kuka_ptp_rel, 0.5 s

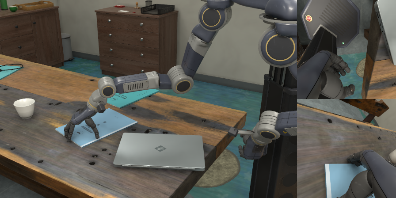R joints 37 29 -43 65 12 -51 7, 587 -292 15, -2 -5 -100, 100 -7 -2, 96, tips 17 -10 123, 21 106 124, 3 107 125, -13 107 122, -28 104 102. L joints -41 -55 -19 117 22 -40 114, 21 -29 64, -17 -95 -24, -5 -24 97, 29, tips 15 -25 124, 21 -69 125, 4 -69 125, -12 -69 122, -27 -72 109. Torso joints 613. Camera 577 923 698, -20 -90 -40, -98 22 -1

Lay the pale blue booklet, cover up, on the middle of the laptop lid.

R: PTP_REL {A1 1.69, A2 -1.98, A3 0.54, A4 2.38, A5 -1.94, A6 -0.99, A7 1.16}
R: GRIP(85.3)
R: SET_thumb({thumb_x -3.6, thumb_y 1.3, thumb_z 0.7})
R: SET_middle({middle_x 1.1, middle_y 0.7, middle_z -1.2})
L: GRIP(29.6)
